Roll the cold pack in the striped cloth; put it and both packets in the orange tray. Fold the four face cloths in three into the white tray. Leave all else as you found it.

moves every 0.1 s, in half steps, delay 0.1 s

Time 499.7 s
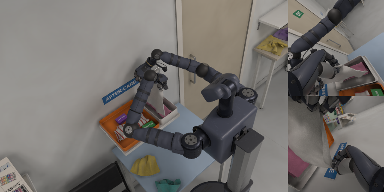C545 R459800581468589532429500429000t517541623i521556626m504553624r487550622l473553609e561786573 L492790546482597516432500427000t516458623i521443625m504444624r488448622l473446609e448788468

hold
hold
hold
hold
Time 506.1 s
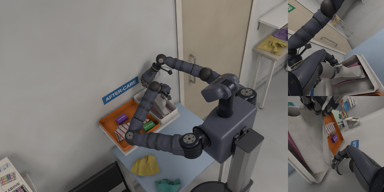C545 R468822590470592525436500424000t518541623i521557626m504553624r487550622l473553609e567799577 L496815551482597516432500427000t516458623i521443625m504444624r488448622l473446609e448802467

R517488513 L521488515
R517496513 L523500515e509490521
R515504511 L521514515
R508514506 L513522511
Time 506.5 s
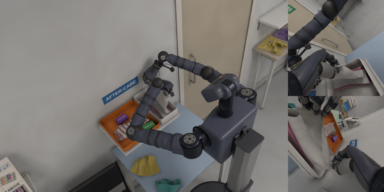C545 R471819593470592525436500424000t518541623i521557626m504553624r487550622l473553609e570798579 L500813554482597516432500427000t516458623i521443625m504444624r488448622l473446609e450799472

R500518500 L502526502
R492520494 L492526494
R485522487 L485526487
R483522485 L481522485
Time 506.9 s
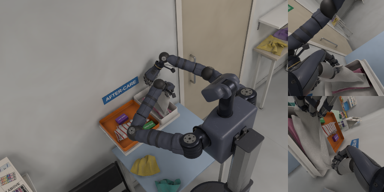C545 R472823593470592525436500424000t518541623i521557626m504553624r487550622l473553609e571800579 L502818555482597516432500427000t516458623i521443625m504444624r488448622l473446609e450802472

R483520485e492500496 L481518483
R483516485e486498495 L481516483
R483514485 L479516483
R483518485 L479514483
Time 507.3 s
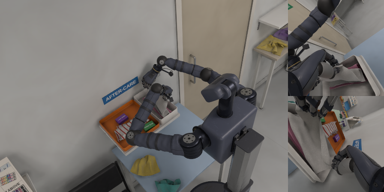C545 R468827590470592525436500423000t518541623i521557626m504553624r487550622l473553609e569801578 L497822552482597516432500427000t516458623i521443625m504444624r488448622l473446609e448805466

R483518487 L477514483
R481520485 L479516483
R483520487 L481516485
R487520489 L485516487
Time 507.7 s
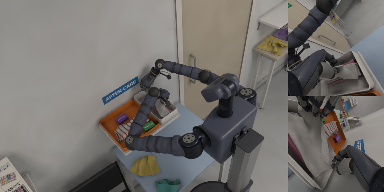C545 R464831587470592525436500424000t518541623i521557626m504553624r487550622l473553609e566803576 L493826548482597516432500427000t516458623i521443625m504444624r488448622l473446609e447807460

R489518489 L487514489
R492514494 L491510491
R496508498 L494506494
R498504498
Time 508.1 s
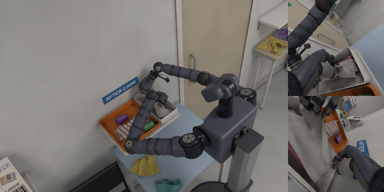C545 R462835585470592525436500424000t518541623i521557626m504553624r487550622l473553609e564805574 L489829545482597516432500427000t516458623i521443625m504444624r488448622l473446609e446809456

hold
hold
hold
R502494500 L502494500
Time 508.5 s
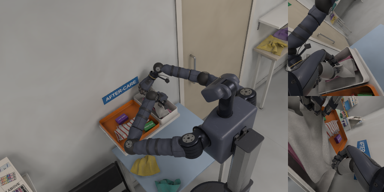C545 R461836584470592525436500424000t518541623i521557626m504553624r487550622l473553609e563805574 L489829545482597516432500427000t516458623i521443625m504444624r488448622l473446609e446809455

R502488502 L502486502
R504480504 L506474504
R506474504 L508466506
R510472507 L510462507
